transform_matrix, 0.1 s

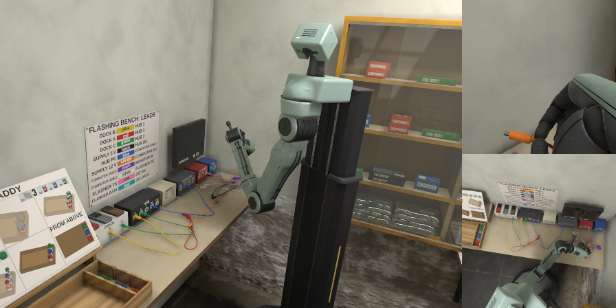R -38 -586 249, -7 -74 -67, -100 9 0, 0, tips 22 46 129, 25 64 130, 8 52 81, -13 50 72. Base. Camera 895 952 817, -47 -82 -31, -88 47 7
matrix: -0.061 -0.996 -0.072 -0.038 -0.667 0.095 -0.739 -0.586 0.743 0.003 -0.669 0.249; gripper: 0.000; thumb: 0.022 0.046 0.129; index: 0.025 0.064 0.130; middle: 0.008 0.052 0.081; ring: -0.013 0.050 0.072
base: 0.000 0.000 0.000

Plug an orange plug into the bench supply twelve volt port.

thumb: 0.022 0.049 0.128; index: 0.025 0.061 0.129
